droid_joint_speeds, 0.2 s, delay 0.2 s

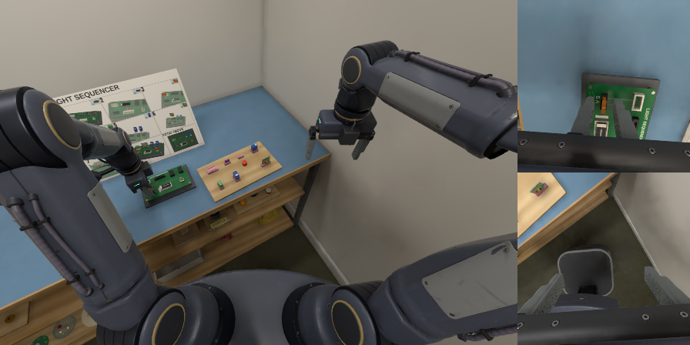R joints -9 9 10 95 -21 83 22, 403 -190 252, 0 0 -100, 0 -100 0, 110. L joints -12 29 -42 102 1 47 93, 426 371 48, 0 0 -100, 88 48 0, 25. Torso joints 446. Camera 46 0 651, 60 0 -80, -1 -100 0

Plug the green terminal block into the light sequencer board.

[0.00, 0.00, 0.00, 0.00, 0.00, 0.00, 0.00, 0.00, -0.07, -0.06, -0.04, -0.02, -0.04, 0.09, 0.04, 0.67, 0.000]
